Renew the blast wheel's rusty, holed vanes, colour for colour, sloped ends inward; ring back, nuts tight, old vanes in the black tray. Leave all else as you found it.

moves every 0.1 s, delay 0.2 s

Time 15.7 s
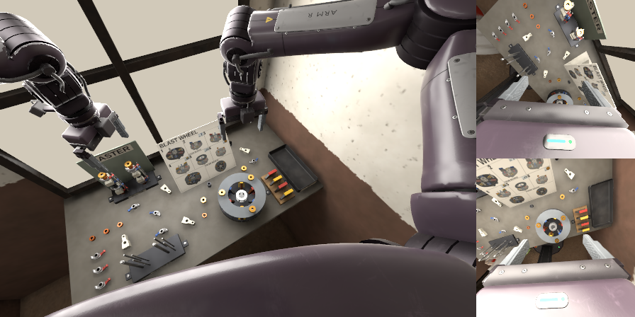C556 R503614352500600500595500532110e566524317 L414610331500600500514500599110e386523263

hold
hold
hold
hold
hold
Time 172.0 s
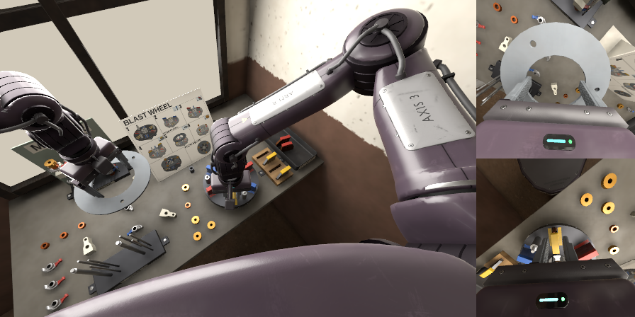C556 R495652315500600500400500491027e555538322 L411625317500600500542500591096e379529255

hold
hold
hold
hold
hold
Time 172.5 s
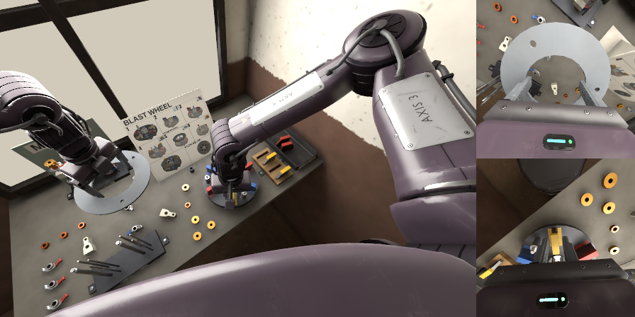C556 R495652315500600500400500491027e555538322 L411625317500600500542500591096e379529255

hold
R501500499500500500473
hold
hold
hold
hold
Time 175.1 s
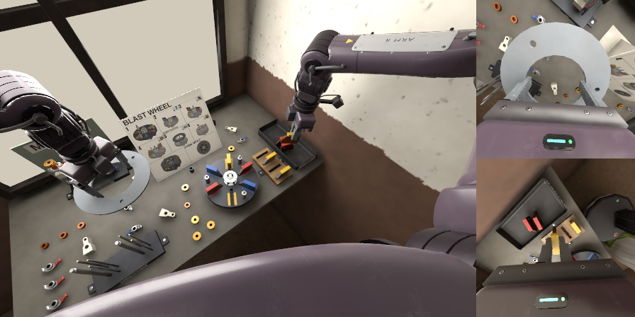C556 R554629366500600499515500401013e594531309 L411625317500600500542500591096e378529255

R510542507500491500500
R502545501501497500500
R499540498
R499533498
R500525498
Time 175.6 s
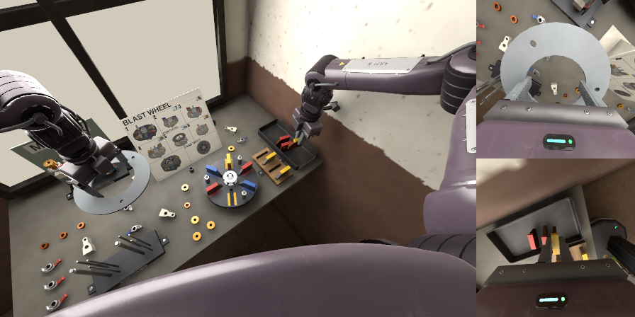C556 R560649371500600500532500405013e592541312 L411625316500600500542500591096e378529255

R500518498
R500509498
hold
hold
hold
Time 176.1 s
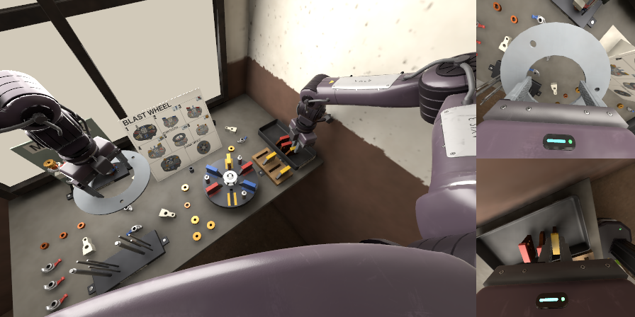C556 R559660371500600500532501405013e589548314 L411625316500600500542500591096e378529255

hold
hold
R500499498
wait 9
R501499498500500500514
hold
hold
hold
hold
hold
hold
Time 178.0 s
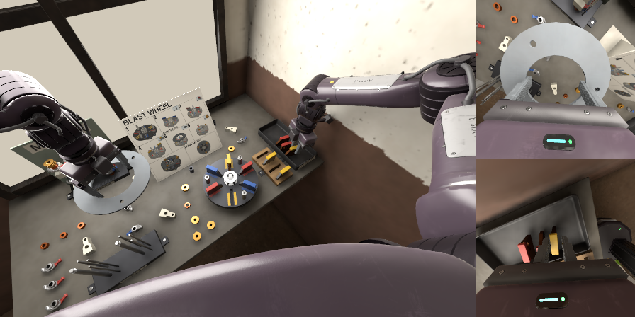C556 R559660370500600500532500405027e589548314 L411625317500600500542500591096e378529255

R500488499
R500474498
R494468486500496500500
R486471471500491500500
R479482460500488500500
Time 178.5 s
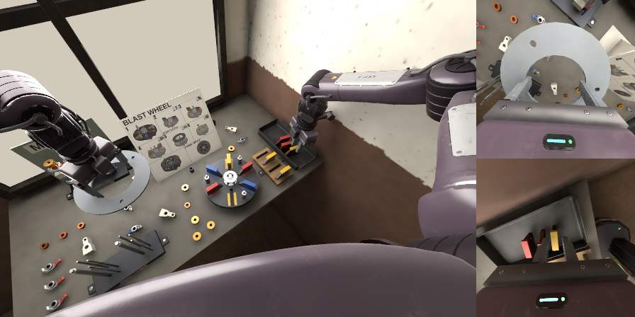C556 R559653370500600501533501405027e592543312 L411625316500600500542500591096e378529255

R476494454500486500500
R477505456499486500500
R481513462499488500500
R488520476500493500500
R496523491e492508507
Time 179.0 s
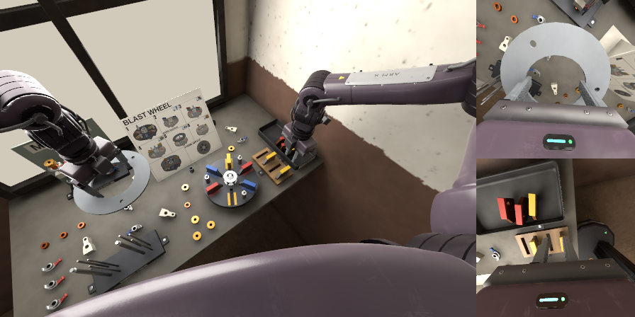C556 R547648349500600500554500416027e597541309 L411625317500600500542500591096e378529255

R500521498e491507507
R501516499
R501509499
R501502499
hold
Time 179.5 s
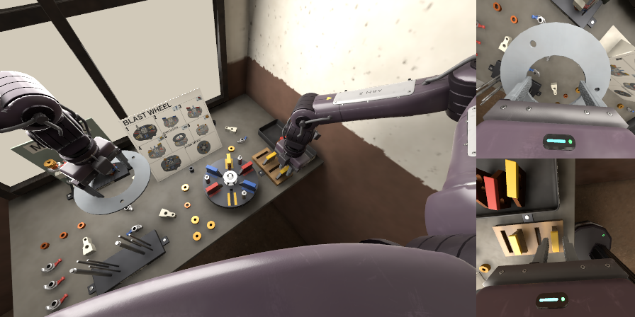C556 R545659344500600500558500418027e595544311 L411625317500600500542500591096e378529255

hold
hold
R501500499500500500473
hold
hold
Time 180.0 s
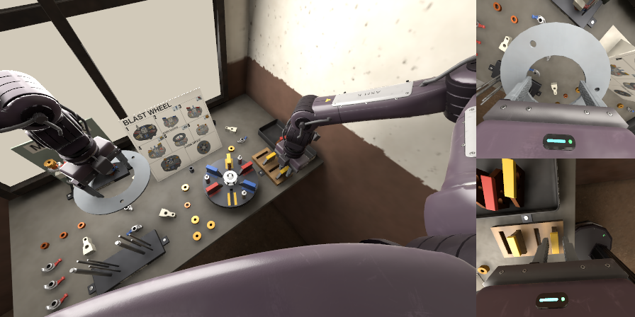C556 R545659344500600500557500418027e595544311 L411625317500600500542500591096e378529255

hold
hold
hold
hold
R501491499
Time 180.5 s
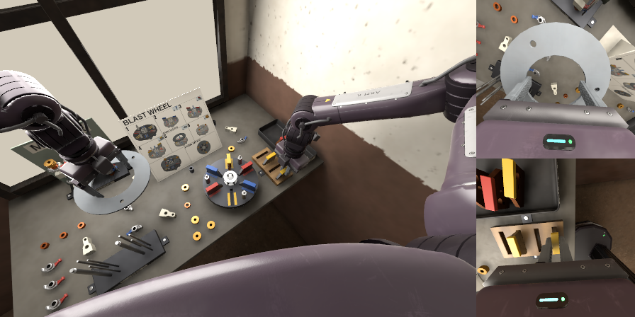C556 R545660344500600500557500418013e595544311 L411625317500600500542500591096e378529255

R501479499
R500465499
R500453499
R498446497499503500500
R494444495499507500500
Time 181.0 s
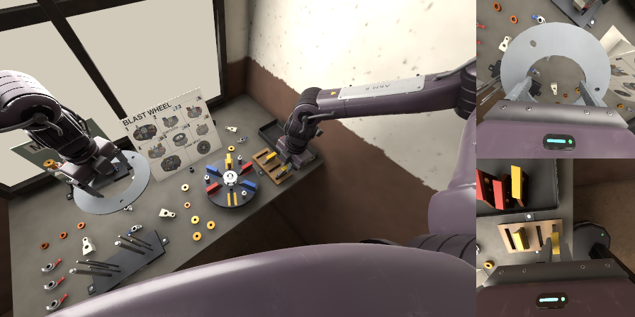C556 R545651344500600501558500418013e597541309 L411625317500600500542500591096e378529255

R483458489500520500500e496484499
R471480482500536500500e487493508
R463494478500544500500e479501515
R461498477500546500500e476504517
R462499477500547500500e474504517
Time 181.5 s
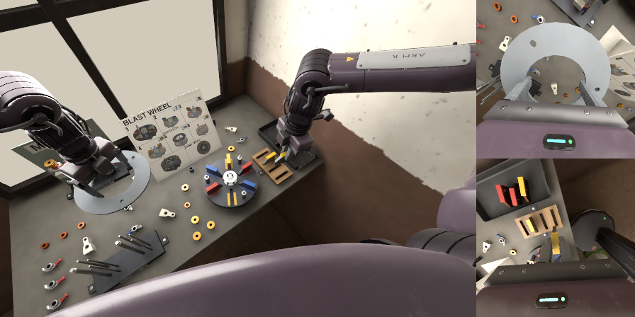C556 R537629340500600500529500404013e598532307 L411625317500600500542500591096e378529255

R463499476500547501500e473502515
R463498476501547501500e468497514
R463499476500547500500e466498514
R463499477500547501500e463497512
R463499477500547501500e463497510
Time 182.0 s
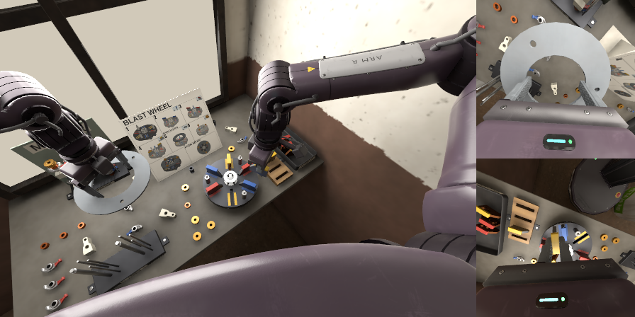C556 R514628327500600500437500422013e580533316 L411625317500600500542500591096e378529255

R467507480500542500500e464505510
R473519483500535500500e468518510
R484529489500523500500e478523508
R495534495e486521505
R502530498501502501500
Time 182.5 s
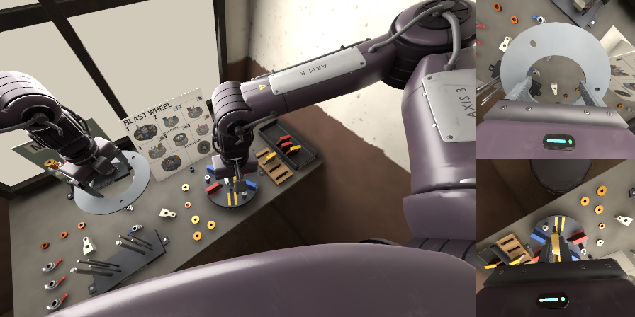C556 R496635316500600500401500486013e563538322 L411625317500600500542500591096e379529255

R503521499
R502511499e499514501
hold
R501499499500500500500
hold
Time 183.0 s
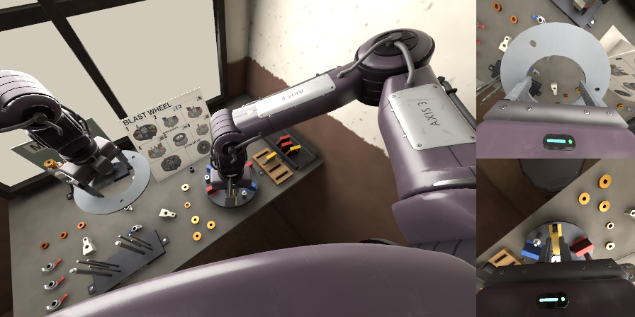C556 R495647316500600500400500491013e561545323 L411625317500600500542500591096e379529255

hold
hold
hold
R502498499
hold
R502499499
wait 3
R501499499
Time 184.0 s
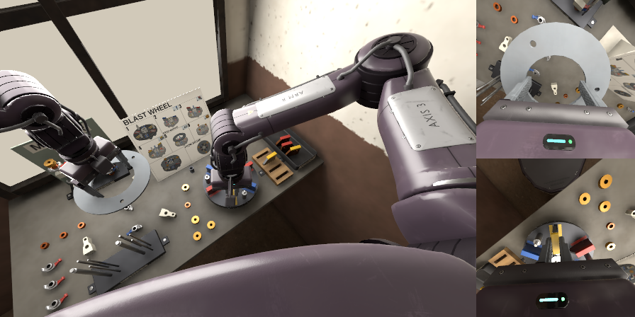C556 R495647316500600500400500491013e562545323 L411625317500600500542500591096e379529255

R501501499
R500503499
R500504499
R501504499
R501504499
R501504499
R502505499
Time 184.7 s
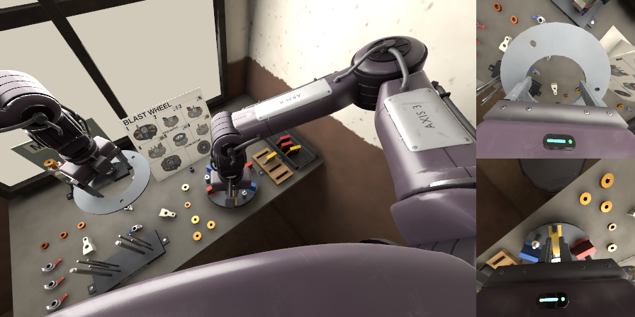C556 R495649316500600500400500491013e561546323 L411625317500600500542500591096e379529255

R502505499
R502503499
hold
hold
R501499499
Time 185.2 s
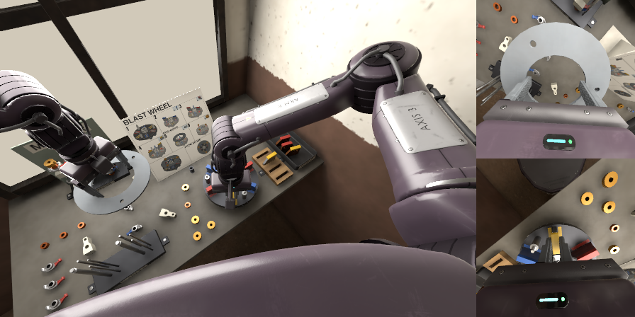C556 R495652316500600500400500491013e561548323 L411625317500600500542500591096e379529255

R501500499500500500514
hold
hold
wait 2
R502499499
R502496499
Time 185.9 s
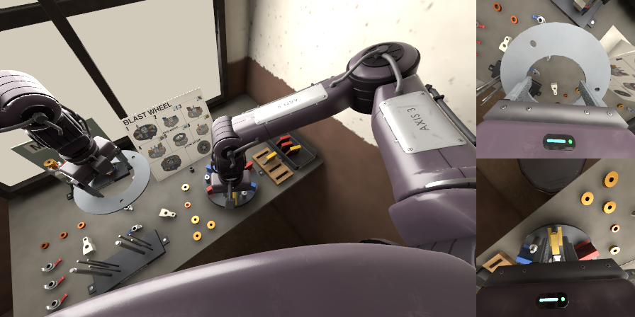C556 R495652316500600500400500491027e560548323 L411625317500600500542500591096e379529255

R501484499
R501470501
R500462510
R499462522
R498475538
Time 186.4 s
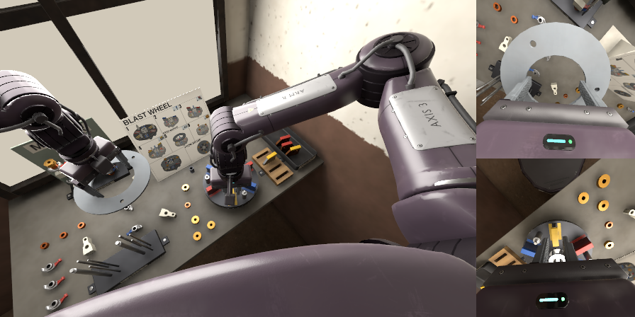C556 R495643317500600500400500491027e562545322 L411625317500600500542500591096e379529255

R497491550e491493500
R496499555e484497501
R496502554e480500501
R497514542e479509502
R499526528
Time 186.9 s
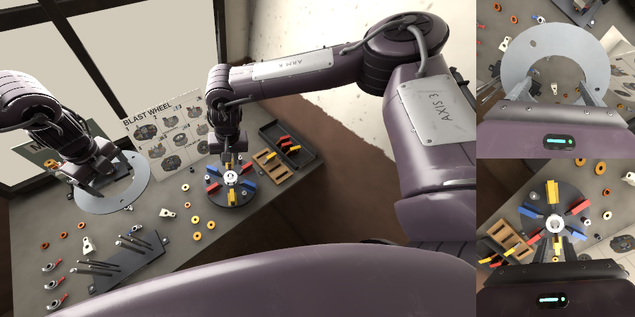C556 R493635342500600500400500491027e560538322 L411625317500600500542500591096e379529255

R501529513
R502527502
R501522498
R501517498
R501509499
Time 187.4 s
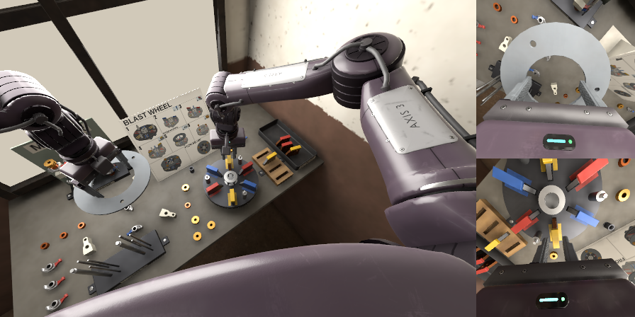C556 R492650352500600500400500491027e552547323 L411625317500600500542500591096e379529255

hold
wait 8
R502499498500500500473
hold
hold
R501499499
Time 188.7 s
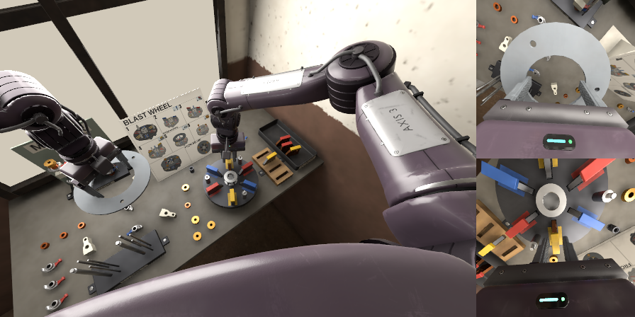C556 R492652352500600500400500491027e552548323 L411625317500600500542500591096e379529255

hold
hold
hold
R501491499
R501479499
R502464499
